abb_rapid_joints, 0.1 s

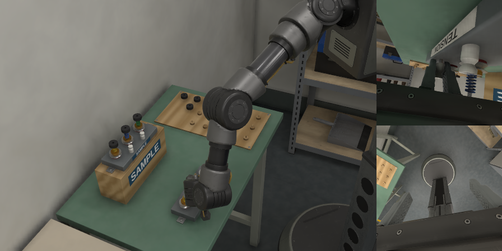R joints 131 15 -83 134 -70 40 -141, 305 -82 478, 0 0 -100, 0 -100 0, 110. L joints -46 66 -61 54 74 43 78, 57 603 31, 64 -47 -61, 59 81 0, 14. Torso joints 897. Base. Camera -889 1000 1125, 72 -26 -64, -37 -93 -5
T_ROB_R: MoveAbsJ [131.5,15.1,-83.0,134.4,-70.2,39.9,-140.9], vmax, fine, tool0;
T_ROB_R: g_MoveTo 110.0;
T_ROB_L: MoveAbsJ [-45.9,65.9,-61.5,54.1,74.2,43.3,77.8], vmax, fine, tool0;
T_ROB_L: g_MoveTo 13.7;
Set_torso [896.9];
Set_base [0.0,0.0,0.0];

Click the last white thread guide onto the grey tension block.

T_ROB_R: MoveAbsJ [131.5,15.0,-83.0,134.3,-70.3,39.9,-140.9], vmax, fine, tool0;
T_ROB_L: MoveAbsJ [-46.0,65.8,-61.0,54.1,73.7,43.6,77.6], vmax, fine, tool0;
T_ROB_L: g_MoveTo 6.8;
Set_base [-0.1,0.0,0.0];
